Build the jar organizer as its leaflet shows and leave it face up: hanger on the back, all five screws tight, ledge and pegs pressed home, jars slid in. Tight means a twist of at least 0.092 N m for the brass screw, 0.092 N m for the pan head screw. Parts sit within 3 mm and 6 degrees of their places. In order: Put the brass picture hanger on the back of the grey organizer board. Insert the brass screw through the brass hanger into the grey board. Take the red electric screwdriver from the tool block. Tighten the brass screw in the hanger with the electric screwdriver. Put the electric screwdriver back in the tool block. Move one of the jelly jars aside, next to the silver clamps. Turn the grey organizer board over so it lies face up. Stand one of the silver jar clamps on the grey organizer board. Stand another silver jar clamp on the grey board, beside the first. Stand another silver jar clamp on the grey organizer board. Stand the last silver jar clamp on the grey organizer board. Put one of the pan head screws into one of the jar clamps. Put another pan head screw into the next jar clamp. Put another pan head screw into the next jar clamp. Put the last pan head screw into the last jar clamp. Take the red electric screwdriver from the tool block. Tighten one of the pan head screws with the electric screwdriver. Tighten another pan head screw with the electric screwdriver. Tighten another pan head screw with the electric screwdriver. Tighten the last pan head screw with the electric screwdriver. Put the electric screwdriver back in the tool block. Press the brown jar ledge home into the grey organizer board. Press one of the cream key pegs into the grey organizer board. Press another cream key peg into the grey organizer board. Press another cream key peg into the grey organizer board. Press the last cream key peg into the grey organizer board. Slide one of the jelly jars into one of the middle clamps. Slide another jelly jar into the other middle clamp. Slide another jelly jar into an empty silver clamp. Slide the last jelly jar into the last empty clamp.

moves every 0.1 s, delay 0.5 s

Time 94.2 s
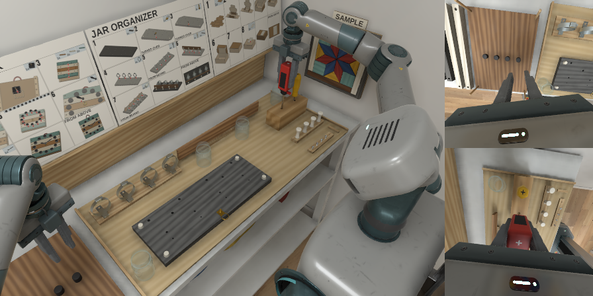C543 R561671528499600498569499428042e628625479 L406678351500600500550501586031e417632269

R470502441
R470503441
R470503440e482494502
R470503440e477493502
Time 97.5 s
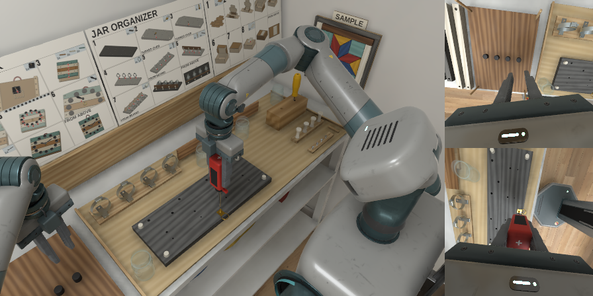C543 R498676406500600500570500428042e559605464 L406678350500600500550500586031e417632269

R501507499
R501509499
R502507500
R502505500
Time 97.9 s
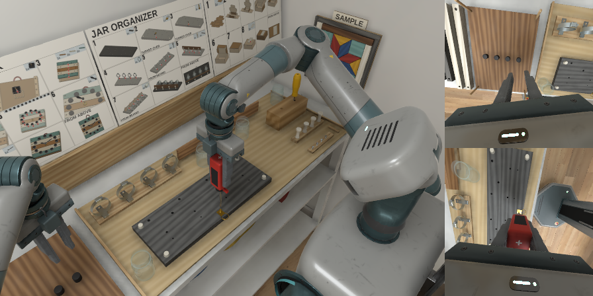C543 R498676406500600500570500428042e560605464 L406678350500600500550500586031e417632269

R502504500
R501504500
R501505500
hold
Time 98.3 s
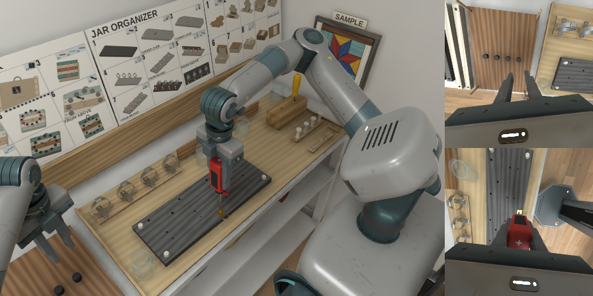C543 R498679406500600500570500428042e559606465 L406678350500600500550500586031e417632269

hold
hold
R501505500
hold
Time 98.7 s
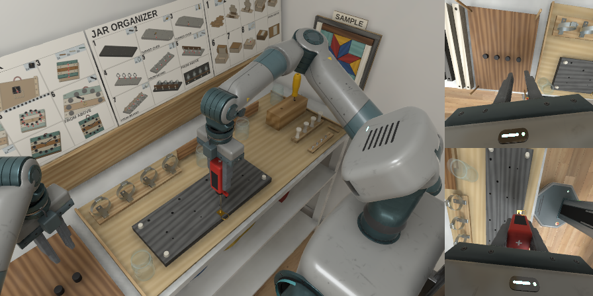C543 R498679406500600500570500428042e559607465 L406678350500600500550500586031e417632269

R501505500
hold
hold
R502505500
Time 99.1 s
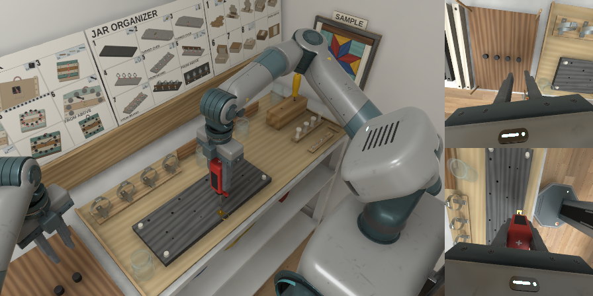C543 R498679406500600500570500428042e559607465 L406678350500600500550500586031e417632269

hold
hold
hold
R501504500
